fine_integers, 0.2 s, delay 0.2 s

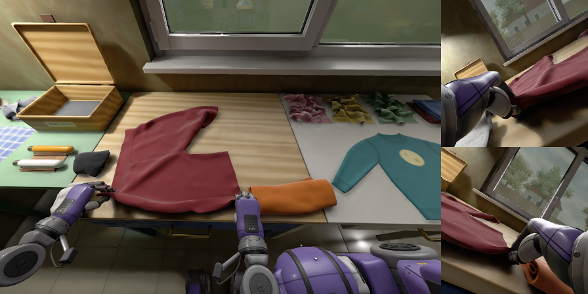R 319 -57 812, 62 5 -78, 78 -7 62, 0, tips 16 39 125, 19 53 126, 4 49 126, -12 47 122. L 343 373 811, 52 -13 -84, -85 3 -53, 0, tips 14 -38 125, 20 -52 126, 4 -48 126, -13 -47 121. Base. Head 0 53. Camera 163 0 1298, 61 0 -79, 0 -100 0
31876,-5728,81206,19073,18078,7199,0,1568,3900,12523,1857,5301,12615,390,4874,12645,-1249,4713,12185,34337,37281,81087,-18827,20138,-6707,0,1450,-3773,12474,1981,-5171,12581,413,-4835,12587,-1288,-4698,12117,0,0,0,4,9189

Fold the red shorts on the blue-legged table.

31924,-5550,80545,19077,18112,7183,0,1719,6290,11561,1929,3851,12017,481,4135,12209,-1248,4778,12185,34397,37333,80591,-18795,20127,-6622,0,1708,-6031,11555,1950,-3733,11966,480,-4055,12163,-1285,-4683,12109,-2,3,0,4,9181
